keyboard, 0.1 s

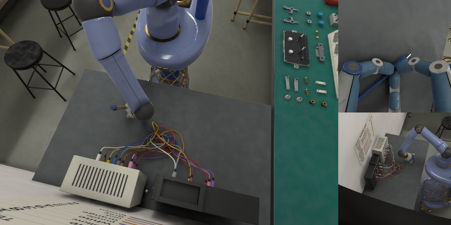R -151 803 378, -31 83 47, 48 -29 83, 7, tips 0 -10 133, 12 7 133, -9 5 133. Base. Camera 809, 2 92 39, 100 -2 0

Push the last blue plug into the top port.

> x7 thumb 0 -3 -1 index -2 -2 -1 middle -1 2 -1
